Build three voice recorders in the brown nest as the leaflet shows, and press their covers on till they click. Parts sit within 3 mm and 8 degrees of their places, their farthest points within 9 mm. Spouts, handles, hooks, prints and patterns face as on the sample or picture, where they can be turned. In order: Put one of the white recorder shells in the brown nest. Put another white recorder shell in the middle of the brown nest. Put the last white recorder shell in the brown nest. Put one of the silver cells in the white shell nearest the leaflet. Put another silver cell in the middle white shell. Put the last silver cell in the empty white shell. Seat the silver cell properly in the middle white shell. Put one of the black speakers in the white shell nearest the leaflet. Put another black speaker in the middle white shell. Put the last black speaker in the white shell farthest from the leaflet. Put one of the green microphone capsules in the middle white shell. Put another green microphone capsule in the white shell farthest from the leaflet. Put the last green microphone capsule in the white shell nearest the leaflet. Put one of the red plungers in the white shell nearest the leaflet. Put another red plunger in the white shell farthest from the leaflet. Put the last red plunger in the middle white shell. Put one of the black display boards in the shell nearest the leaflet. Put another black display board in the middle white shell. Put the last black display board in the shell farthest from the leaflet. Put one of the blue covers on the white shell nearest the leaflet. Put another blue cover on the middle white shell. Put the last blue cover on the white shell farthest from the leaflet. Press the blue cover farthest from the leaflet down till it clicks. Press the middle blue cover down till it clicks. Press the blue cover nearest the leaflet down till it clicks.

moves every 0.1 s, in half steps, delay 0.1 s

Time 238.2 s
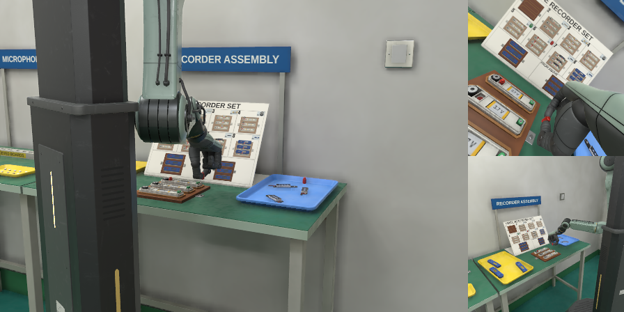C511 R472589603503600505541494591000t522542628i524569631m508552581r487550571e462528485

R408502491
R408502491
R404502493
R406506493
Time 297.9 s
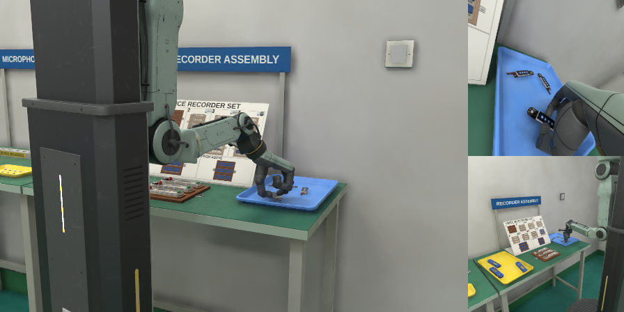C511 R530598589505600502592495539006t522537628i524572631m508553578r487550570e455542499

R424456536500476502500
R404476547500470502500
R390492552500466502500
R384500555500466502500
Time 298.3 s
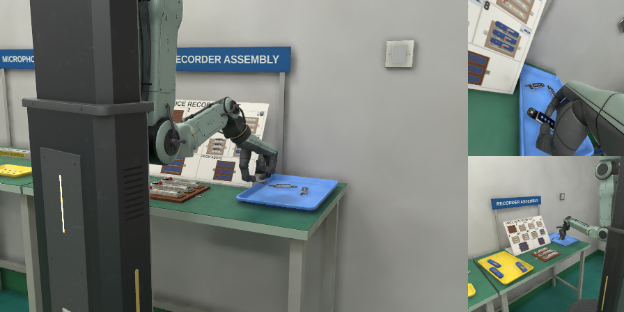C511 R515589596505600503584494554006t522537629i524572631m508554577r487551569e455542496

R382502555502464502500
R384502555502464502500
R384502555499464504500
R384502555499464504500
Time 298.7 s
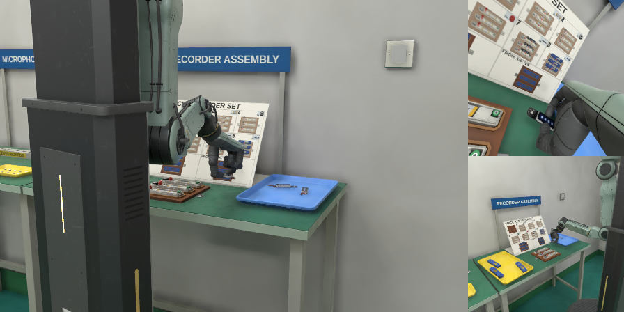C511 R489589608505600504567494574006t522537629i524572631m508554577r487551569e458542496

R388502552501466504500
R406514543501472504500
R428526535500478502500
R459528521500486502500
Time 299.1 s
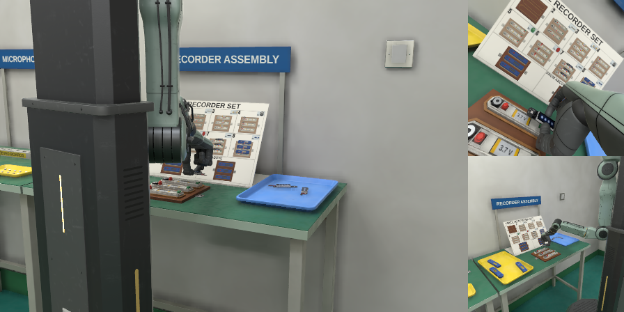C511 R465590619503600504547495588006t522537629i524572631m508554577r487551569e460542502

R484522509502494502500
R495512503
hold
hold
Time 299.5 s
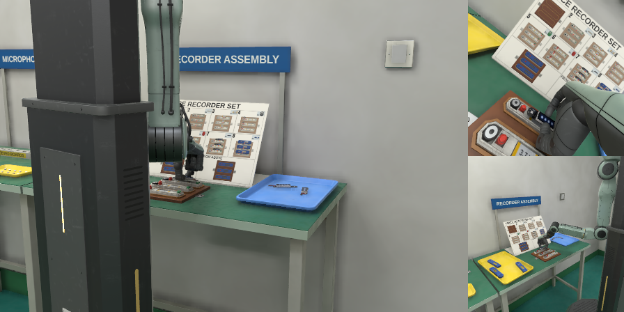C511 R460595622502600504541495591006t522537629i524572631m508554577r487551569e460542505

hold
R500500500
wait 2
R500504500500502500500
R502508502500506500500
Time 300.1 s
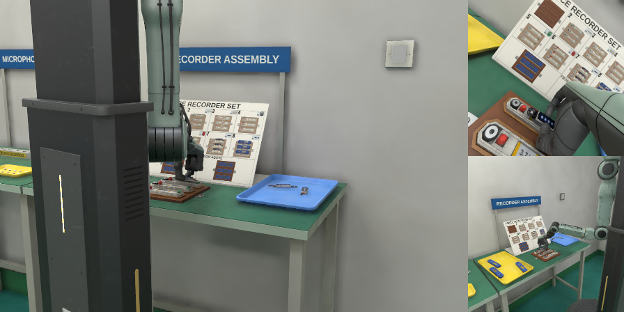C511 R460595622502600505541495591006t522537629i524572631m508554577r487551569e460542504

R502508502
R500506500
R500504500
hold
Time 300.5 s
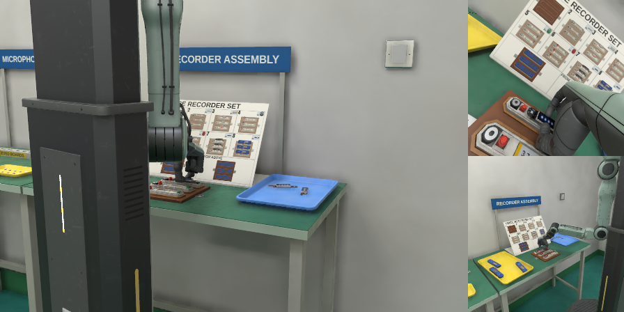C511 R460596622502600504544495590006t522537629i524572631m508554577r487551569e460542505

hold
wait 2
Rt500502499i500498499
Rt499500500i500499500
R502502500t500499500i500501500
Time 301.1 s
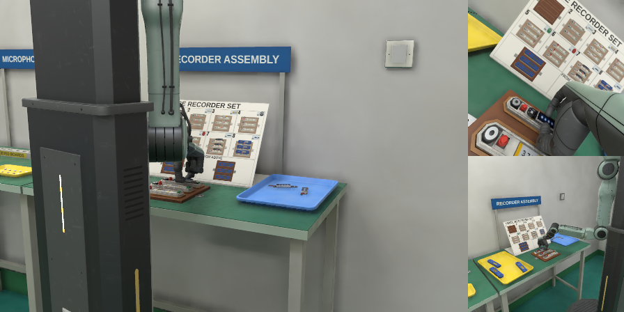C511 R460597622502600504544495590006t522537629i524572631m508554577r487551569e460542505

Rt500499500
R500500500t501499500i500502500
Rt501498500
Rt500495500i499504500
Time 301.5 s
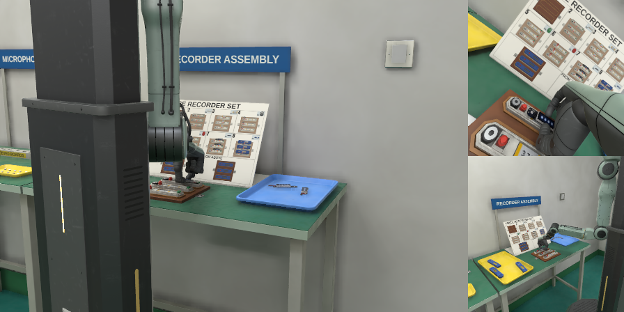C511 R460597622502600505544495590009t522536629i524574631m508554577r487551569e460542505

Rt500497500i499505499m500499505r500499504
Rt500499500m500500507r500499506
Rt500501500m500500507r500498508
Rm500500507r500499506
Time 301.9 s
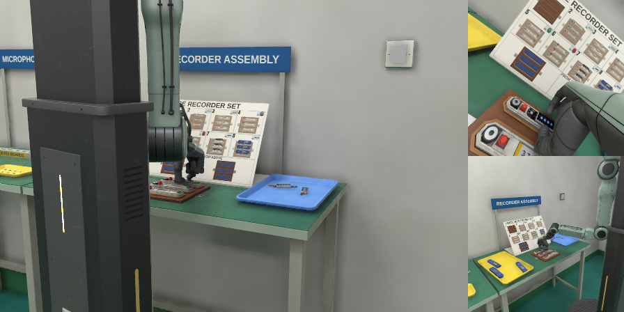C511 R460597622502600504544495590014t522533629i523579630m508553583r487549573e460542505

R500502500m500499505r500499504
Rm500499504r500500503
hold
Rr500500501
hold
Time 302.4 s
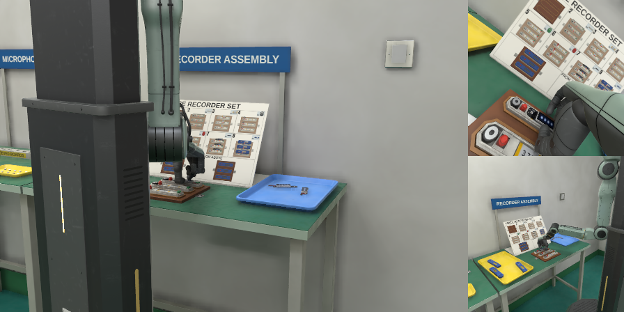C511 R460597622502600504544495590013t522533628i523579630m508552589r487548580e460542505

R500496500t500501500
R500488500
R509476496500504502500
R522462490500512502500
R546462480498526500500
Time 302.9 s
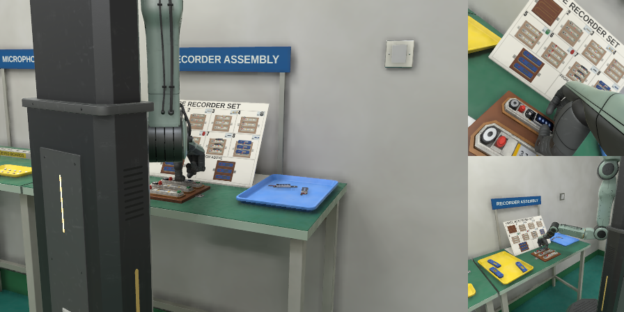C511 R461594622501600504545495589012t522534629i523579630m508552589r487548580e460542505

R573476469496542501500
R593490461496554501500
R604496457496560501500
R600498458496558501500
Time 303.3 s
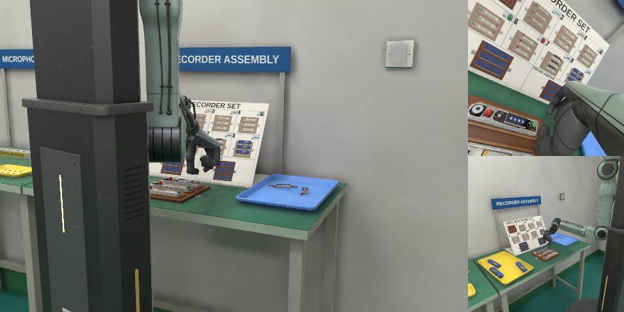C511 R475588615501600502569498572012t522534628i523579630m508552589r487548580e460542504

R588498464498552500500
R566500472498538500500
R540500483498522500500
R518500493498510498500
